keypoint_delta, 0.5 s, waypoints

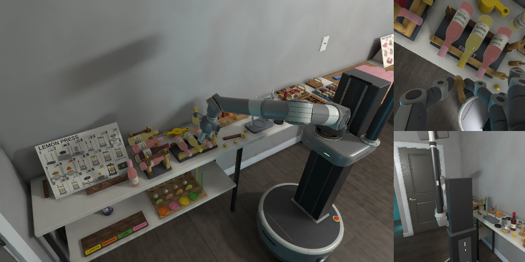R 31 937 1120, -20 96 18, 54 -4 84, 15, tips 0 -21 175, 30 105 172, 0 17 177, -30 95 176. Base. Camera 1906, -1 62 79, 100 1 0

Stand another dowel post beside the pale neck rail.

R398529503499499489471501470t500521491i500503498m500467483r500500500 B500500500
